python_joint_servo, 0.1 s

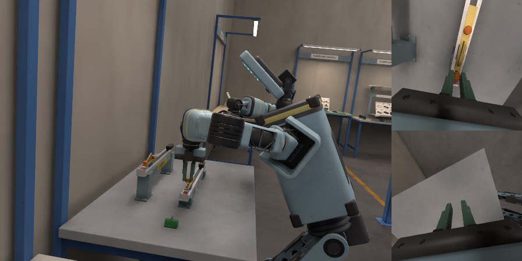R joints 139 73 -102 118 -81 95 -44, 422 -366 150, 1 -1 -100, -100 1 -1, 21. L joints 145 66 -117 127 98 -83 -21, 401 307 107, 0 1 -100, -98 -21 0, 15. Torso joints 403. Base. Camera -50 1507 501, 34 -93 -16, -93 -36 10
right.servo_j([2.428, 1.268, -1.785, 2.062, -1.406, 1.656, -0.770])
right.gripper.move(0.021)
left.servo_j([2.530, 1.158, -2.034, 2.210, 1.713, -1.456, -0.362])
left.gripper.move(0.015)
torso.move(0.403)
base.move(0.000, 0.000, 0.000)

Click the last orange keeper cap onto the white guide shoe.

left.servo_j([2.511, 1.171, -2.043, 2.215, 1.688, -1.443, -0.368])
left.gripper.move(0.000)
